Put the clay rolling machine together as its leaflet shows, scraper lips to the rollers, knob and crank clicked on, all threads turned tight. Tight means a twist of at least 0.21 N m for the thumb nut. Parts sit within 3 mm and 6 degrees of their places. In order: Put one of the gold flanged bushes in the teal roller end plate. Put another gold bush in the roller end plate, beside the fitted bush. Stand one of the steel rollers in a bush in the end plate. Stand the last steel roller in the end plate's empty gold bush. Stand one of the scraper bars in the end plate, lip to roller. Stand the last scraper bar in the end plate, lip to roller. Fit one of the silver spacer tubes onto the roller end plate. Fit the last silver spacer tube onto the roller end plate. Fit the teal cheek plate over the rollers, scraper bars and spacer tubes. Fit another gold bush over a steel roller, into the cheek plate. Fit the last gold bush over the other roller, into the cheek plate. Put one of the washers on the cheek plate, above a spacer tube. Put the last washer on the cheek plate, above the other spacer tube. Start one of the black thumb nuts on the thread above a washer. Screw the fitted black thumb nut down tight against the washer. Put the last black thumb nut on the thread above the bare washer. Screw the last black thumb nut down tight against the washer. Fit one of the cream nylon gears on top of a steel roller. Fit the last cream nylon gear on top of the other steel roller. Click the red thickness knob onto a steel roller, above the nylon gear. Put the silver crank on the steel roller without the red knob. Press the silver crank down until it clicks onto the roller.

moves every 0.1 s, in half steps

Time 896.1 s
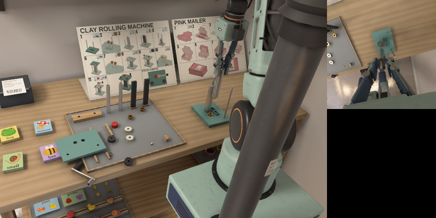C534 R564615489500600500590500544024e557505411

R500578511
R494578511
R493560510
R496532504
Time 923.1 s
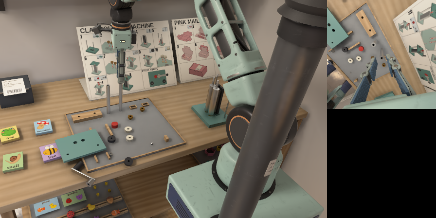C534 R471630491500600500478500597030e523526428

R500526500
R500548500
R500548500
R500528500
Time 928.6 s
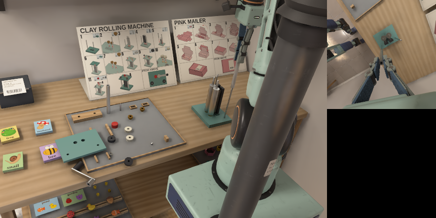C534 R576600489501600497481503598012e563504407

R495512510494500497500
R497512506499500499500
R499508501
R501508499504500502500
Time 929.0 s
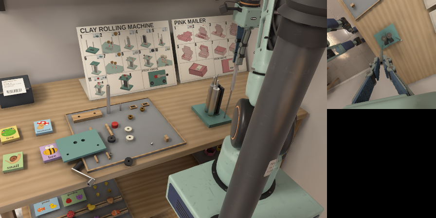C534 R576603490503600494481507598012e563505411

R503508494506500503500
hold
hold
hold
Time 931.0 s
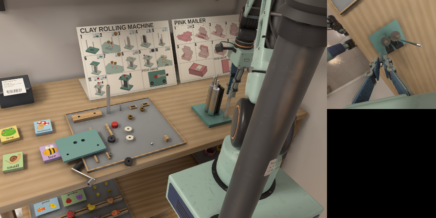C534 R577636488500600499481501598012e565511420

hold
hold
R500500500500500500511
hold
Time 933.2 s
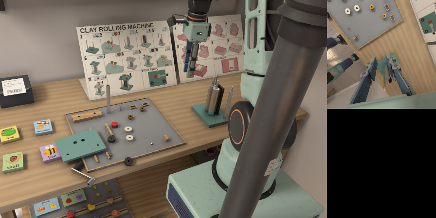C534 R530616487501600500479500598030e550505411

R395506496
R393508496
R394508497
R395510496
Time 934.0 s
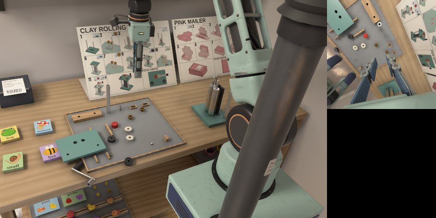C534 R484620486501600500478500598030e531515420

R397526498
R402532498
R424536497
R449536498501498501500
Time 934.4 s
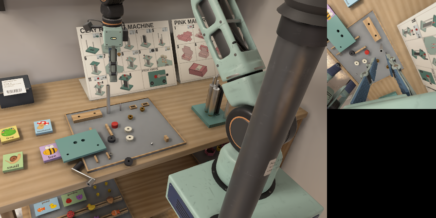C534 R463627485501600500478500598030e519525425

R476524501
hold
R500500500
hold
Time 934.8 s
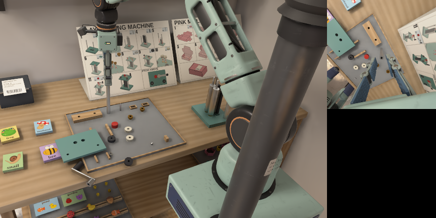C534 R460630485501600500478500597030e517527426

hold
hold
R500524500
R500548500
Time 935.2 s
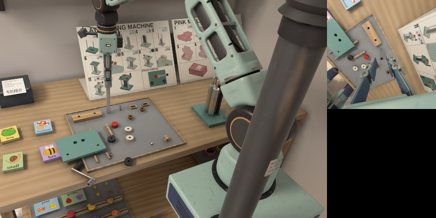C534 R460633485501600500478500597030e517528426

R500546500
R500528500
R500512500
hold
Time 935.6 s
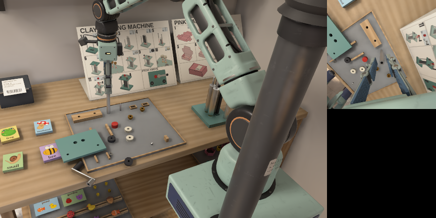C534 R460639485501600500477500597030e515530428

hold
R500500500500500500470
hold
hold
hold
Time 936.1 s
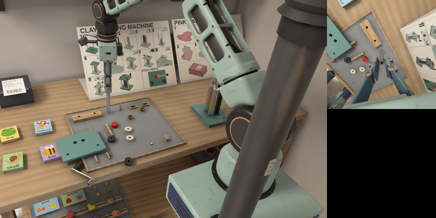C534 R460639485501600500477500597013e515530428

hold
hold
hold
hold
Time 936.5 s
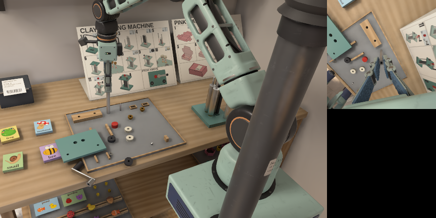C534 R460639485501600500477500597012e515530428

R500482500
R500460500
R503436500
R513422502
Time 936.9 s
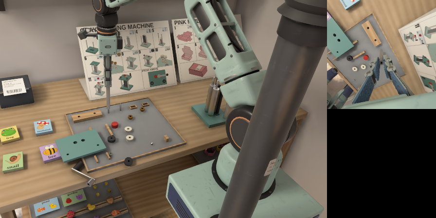C534 R460631485501600501477500597012e517527426

R535418508
R559426513
R579436520
R588446522499502499500
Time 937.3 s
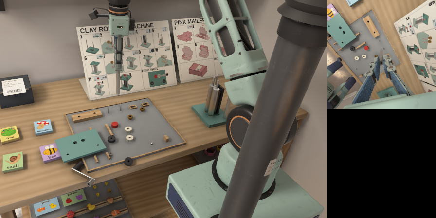C534 R472615488500600501478499597012e526519422

R594452525
R595458523
R595462523
R598466523
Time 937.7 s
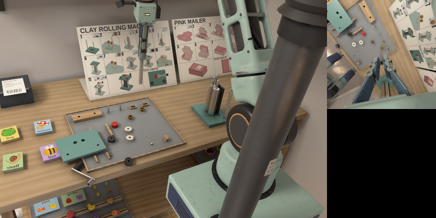C534 R490606493500600500478500598012e536513419

R600468525499502499500
R601470526
R601472526
R600474525
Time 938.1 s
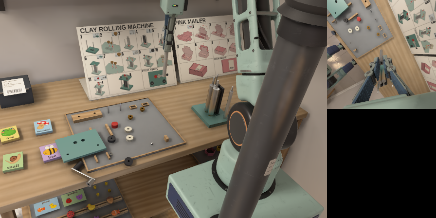C534 R515598499500600500479500598012e545510418

R600476525500502500500
R602478525
R602480525
R604482526
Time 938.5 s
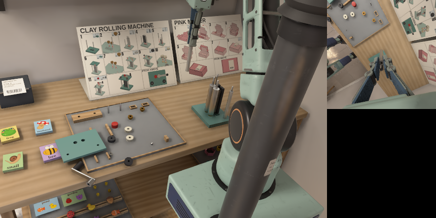C534 R537593504500600500480500598012e553509418

R601488526
R601492526501502499500
R595502523
R581510520
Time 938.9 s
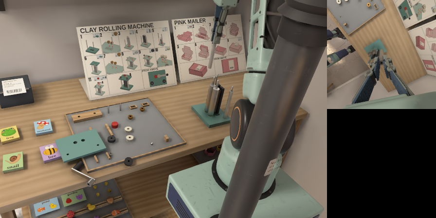C534 R559592509500600500481500598012e560511421

R552524515e509512516
R522534506
R504524502
hold
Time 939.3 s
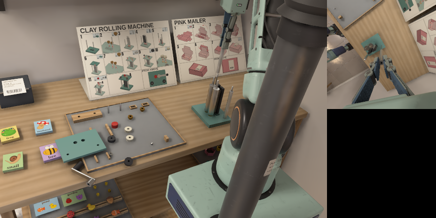C534 R566597511500600499481501598012e561513424

hold
hold
hold
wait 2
R500504500
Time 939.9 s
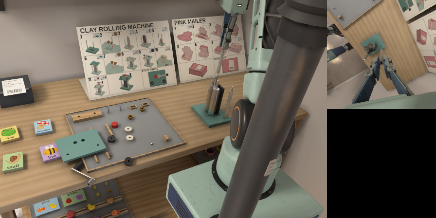C534 R566597511501600500481500598012e561513424

R500508500
R501508499
R500508500
R498508504496500498500
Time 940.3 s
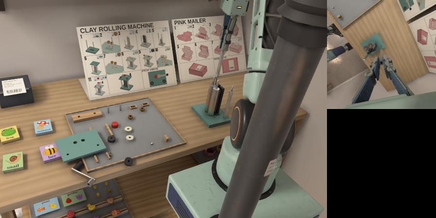C534 R566599511501600499481501598012e561513424

R495512510493500495500
R494514511493500495500
R494512508494500497500
R497508506
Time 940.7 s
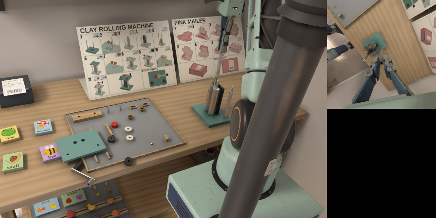C534 R565602513504600494481507598012e560517429

R500508503
R501508499504500502500
R502508496506500503500
R502504496
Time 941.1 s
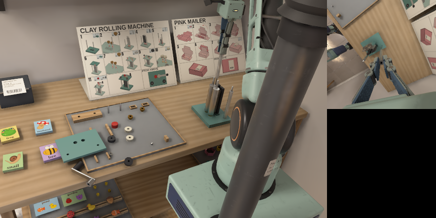C534 R565603512502600496481504598012e560517428

hold
hold
hold
R502504496504500502500
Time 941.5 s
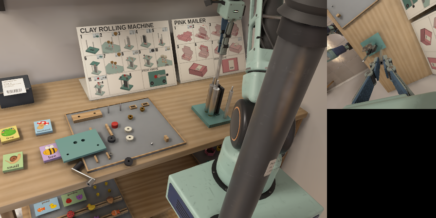C534 R565604512502600496481504598012e561516428

R503508492506500503500
R503510492506500503500
R503514497
R501526499
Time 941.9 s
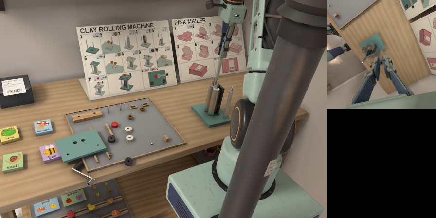C534 R566606511501600500481500598012e561514425

R500544500
R500556500
R500562500
R500564500
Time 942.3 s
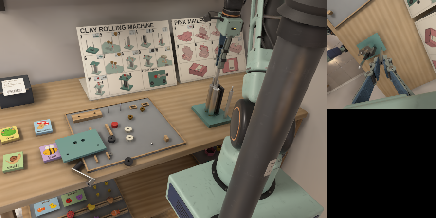C534 R566619511501600499481501598012e562517428

R500562500
R500562500
R500558500
R500546500
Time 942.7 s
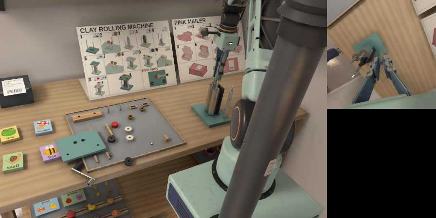C534 R566632511501600499481501598012e562520432

R500532500
R500522500
R500514500
hold
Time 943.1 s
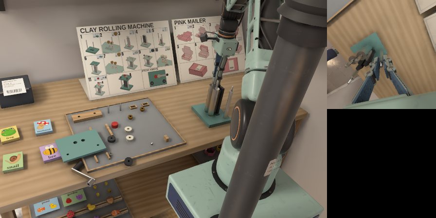C534 R566636511501600500481501598012e562522434

hold
R500502500500500500511
hold
R500500500
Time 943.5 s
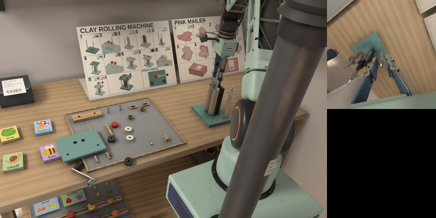C534 R566637511501600500481501598023e562522434

hold
hold
hold
R500472500
R500442500
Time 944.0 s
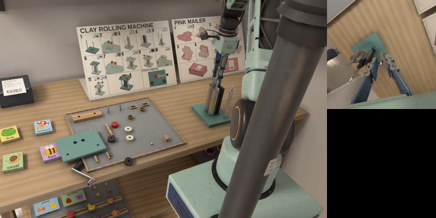C534 R566632511501600500481500598023e562521433

R503422497
R502420496500502500540
R488440487499512501540
R468464478499524501540
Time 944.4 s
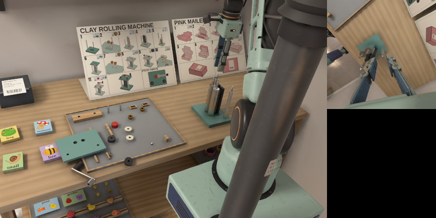C534 R564618509500600500487500599037e561516427

R446486463497538500540
R427498451497550500540
R417508443500556500540
R417512440500556500540
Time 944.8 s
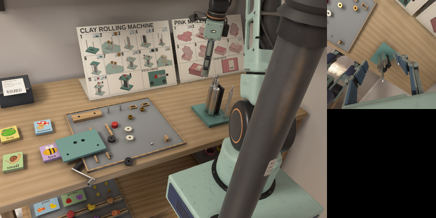C534 R549618498500600500524500597093e554510419

R419514439499556501540
R416516439499558501500
R416518439499556501500
R415520437499556501500
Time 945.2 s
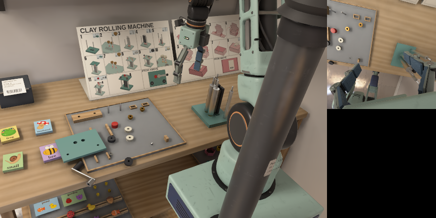C534 R530621485500600500563500578125e547506411

R416520439499556501500
R413522439500556503500
R412524437500556503500
R410524436499556501500
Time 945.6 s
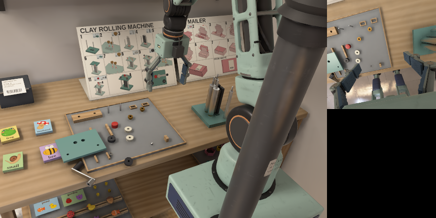C534 R511626471499600501589500545125e540504405

R410524439499556501500
R410528441499556501500
R409530440499556501500
R407530441500556500500
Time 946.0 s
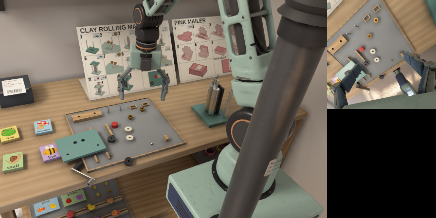C534 R491632458500600501600500504125e530505401

R409530443500556500500e441516478
R409532446501556501500e436520478
R406534446501556501500
R410536447499556501500
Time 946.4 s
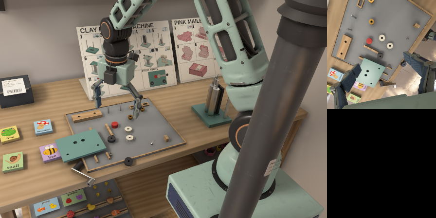C534 R471640447501600502593500463125e516510397

R410540450499556501500
R411544454501556501500
R415550456501556501500
R422556460500556500500
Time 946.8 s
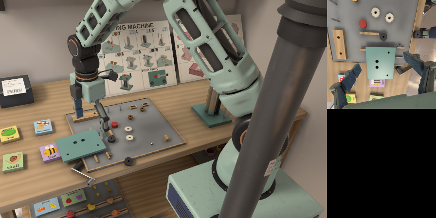C534 R452650437502600502569500428125e501519392

R442558472500548500500
R465554483501536501500
R486532494500520503500
R496510498
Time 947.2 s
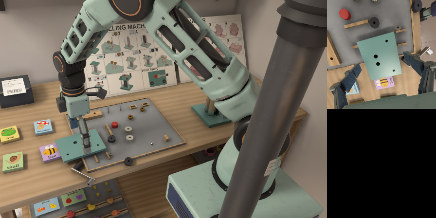C534 R445659434503600502551500414125e491528389

hold
hold
hold
R500512500
